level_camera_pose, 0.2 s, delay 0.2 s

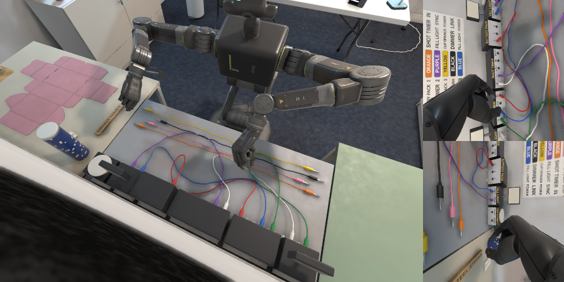R -400 662 562, -65 75 -14, 21 0 -98, 11, tips 15 29 125, 15 66 125, 6 43 74, -10 40 65, -21 39 60. L 110 660 269, 27 74 -61, 92 0 40, 11, tips 15 -29 125, 15 -65 125, 6 -44 74, -10 -40 66, -21 -39 60. Base. Camera 789, -3 87 49, 100 3 0
R400665391435575486521500402011t500500500i500500500m500500500r500500500l500500500 L528665317527574439592500540011t500500500i500500500m500500500r500500500l500500500 B500500500

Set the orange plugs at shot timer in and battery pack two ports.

R404669387434575498503500400011l500501500 L544669313539574446581500559011i500499500
